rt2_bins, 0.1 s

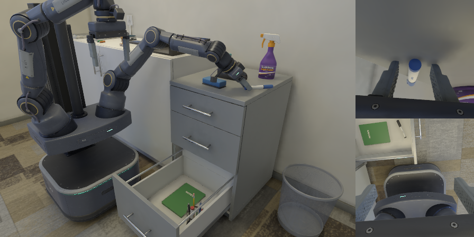R 444 -29 884, 0 0 -100, 0 -100 0, 110. L 678 501 718, 41 57 -71, -81 59 0, 44. Camera 1157 -440 1041, -63 64 -43, 72 70 -1

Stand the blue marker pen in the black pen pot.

0 128 128 128 128 128 128 0 128 128 128 128 128 128 245
